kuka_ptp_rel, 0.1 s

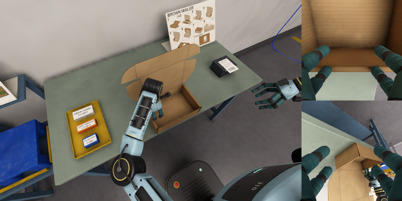R joints 75 122 -73 131 131 -66 -129, 323 -342 990, 29 54 -79, -70 69 21, 64, tips 19 -40 131, 19 40 131, -19 40 131, -19 -41 131. L joints 72 24 -65 78 69 -103 48, 538 117 899, 0 1 -100, -100 2 0, 65, tips 19 41 131, 19 -41 131, -19 -41 130, -19 40 130. Torso joints 643. Base. Camera 256 255 1561, 46 -20 -87, -45 -89 -3

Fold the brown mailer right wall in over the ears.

R: PTP_REL {A1 0.09, A2 0.26, A3 -0.12, A4 0.06, A5 0.12, A6 -0.04, A7 -0.25}
R: GRIP(64.2)
L: PTP_REL {A1 0.88, A2 0.57, A3 0.78, A4 0.71, A5 0.68, A6 -1.40, A7 0.07}
L: GRIP(83.1)
L: SET_middle({middle_x 0.0, middle_y -2.1, middle_z 0.1})
L: SET_ring({ring_x 0.0, ring_y 2.5, ring_z -0.4})
